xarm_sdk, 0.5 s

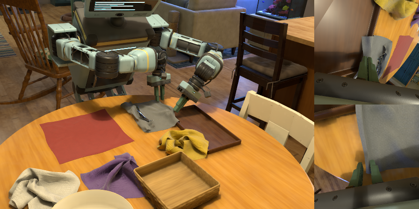R 356 135 21, 18 0 -98, 0 -100 0, 19. L 535 115 51, 0 -65 -76, 0 -76 65, 0. Base. Camera 1532 -611 717, -75 47 -47, 51 86 5
right.set_servo_cartesian([356.3, 134.7, 21.3, -179.7, -10.4, -0.2])
right.set_gripper_position(145)
left.set_servo_cartesian([535.3, 114.8, 51.5, 139.6, -0.2, 0.0])
left.set_gripper_position(3)
base.move(0.0, 0.0, 0.0)

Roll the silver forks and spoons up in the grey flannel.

right.set_servo_cartesian([357.0, 134.9, 10.7, -179.7, -10.4, -0.2])
left.set_gripper_position(0)
base.move(0.0, 0.2, 0.0)
